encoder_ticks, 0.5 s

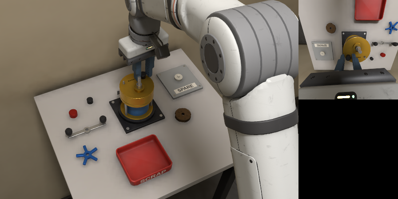R joints 5 33 87 0 60 168, 648 -56 117, 0 0 -100, -11 99 0, 23. Torso joints 368. Camera 92 220 763, 56 -30 -77, -44 -90 3
2110,2427,3033,2049,2734,3963,23,368

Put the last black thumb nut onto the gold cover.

2108,2411,3011,2049,2772,3965,26,368
